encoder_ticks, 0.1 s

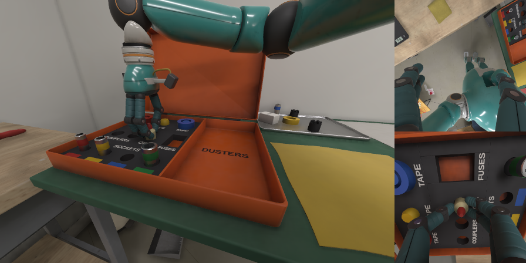R joints 77 54 -58 97 84 -96 -63, 482 -186 946, 0 -1 -100, -51 86 -1, 17, tips 0 -18 145, 12 16 147, -12 17 146. L joints -5 147 56 84 -32 113 -47, 290 234 1352, 0 0 -100, 0 -100 0, 126, tips 0 75 145, 12 -74 147, -12 -74 147. Torso joints 481. Base. Head -43 23. Camera 176 -63 1072, 67 -63 -39, -68 -73 0
2921,2664,1388,3154,3001,957,1329,17,0,-18,145,12,16,147,-12,17,146,1988,3716,2689,3009,1682,3333,1508,126,0,75,145,12,-74,147,-12,-74,147,481,0,0,2048,1559,2309

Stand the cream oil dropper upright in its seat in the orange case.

2921,2664,1388,3154,3000,957,1329,3,0,-14,144,12,14,146,-12,14,146,1988,3716,2689,3008,1682,3333,1508,126,0,75,145,12,-74,147,-12,-74,147,481,0,0,2048,1560,2309
